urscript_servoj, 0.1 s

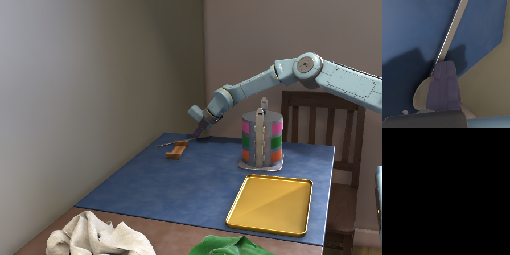R joints 35 72 35 53 -41 28 -103, 822 -250 23, 63 -1 -78, 78 -1 63, 0. Torso joints 465. Camera 290 1201 566, 34 -89 -32, -94 -34 -4
servoj([0.6047, 1.2641, 0.6169, 0.9337, -0.7147, 0.4945, -1.7989])
rq_move(255)
set_torso([0.465])

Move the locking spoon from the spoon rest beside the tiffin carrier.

servoj([0.5635, 1.1948, 0.4963, 1.0031, -0.7111, 0.5731, -1.6598])
rq_move(254)
